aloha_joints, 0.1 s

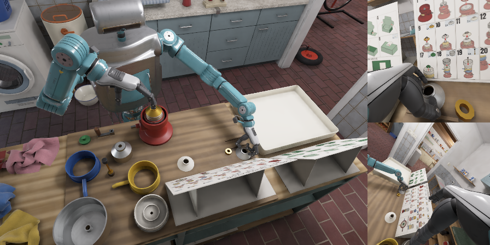R joints 114 23 -40 72 84 -99 1, 558 -121 1274, 11 13 -99, 64 75 17, 96, tips 15 -12 123, 21 106 124, 4 106 125. L joints 68 32 -39 44 68 -47 18, 729 335 831, 13 -48 -87, -96 -27 0, 26, tips 16 -19 107, 16 -76 108, 7 -43 74. Torso joints 238. Base. Camera 1018 -246 1767, -51 35 -79, 52 85 4
[1.187, 0.566, -0.683, 0.769, 1.180, -0.817, 0.309, 0.27, 0.016, -0.019, 0.107, 0.016, -0.076, 0.108, 0.007, -0.043, 0.074, 1.983, 0.406, -0.706, 1.253, 1.460, -1.720, 0.017, 1.00, 0.015, -0.012, 0.123, 0.021, 0.106, 0.124, 0.004, 0.106, 0.125, 0.238, 0.000, 0.000, 0.000]

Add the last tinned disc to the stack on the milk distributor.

[1.185, 0.566, -0.683, 0.771, 1.178, -0.815, 0.311, 0.24, 0.016, -0.022, 0.107, 0.016, -0.073, 0.108, 0.007, -0.043, 0.074, 1.983, 0.406, -0.706, 1.253, 1.460, -1.719, 0.017, 1.00, 0.015, -0.012, 0.123, 0.021, 0.106, 0.124, 0.004, 0.106, 0.125, 0.238, 0.000, 0.000, 0.000]
